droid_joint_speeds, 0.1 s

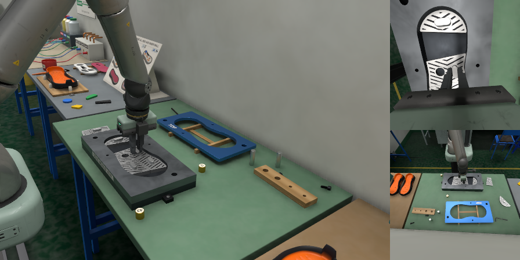R joints 11 34 25 123 -15 25 -64, 453 106 47, 0 13 -99, 100 -2 0, 12. Torso joints 520. Base. Camera 50 -723 538, 55 72 -42, 80 -59 4

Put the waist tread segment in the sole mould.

[0.00, 0.00, 0.00, 0.00, 0.00, 0.00, 0.00, 0.75, 0.000, 0.000, 0.000, 0.00]
